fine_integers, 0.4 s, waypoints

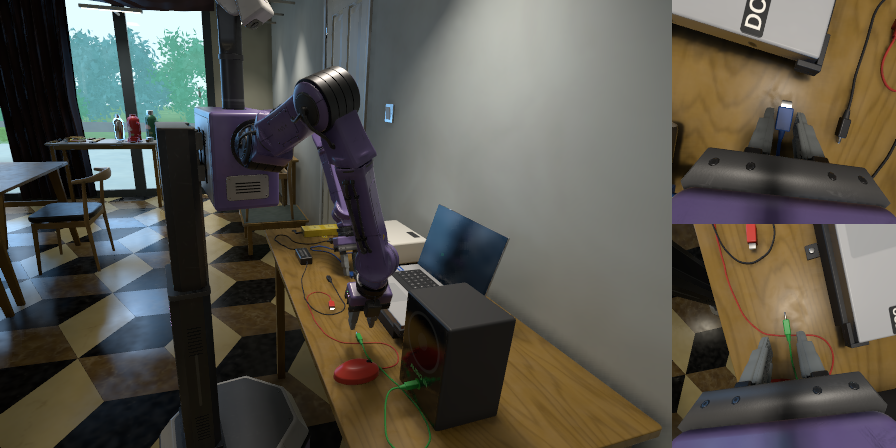R 246 -436 71, 8 37 -92, 98 -20 0, 36. L 406 -79 16, -2 -39 -92, -100 5 0, 29. Base. Camera -166 -1139 585, 41 86 -31, 91 -42 3
24599,-43612,7112,-22185,-18057,-4413,3564,40552,-7894,1649,19528,-20436,3940,2876,0,0,0

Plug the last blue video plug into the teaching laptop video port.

24696,-43685,7018,-22217,-17966,-4427,3564,40636,-7713,2449,19518,-20430,3917,0,0,1,0
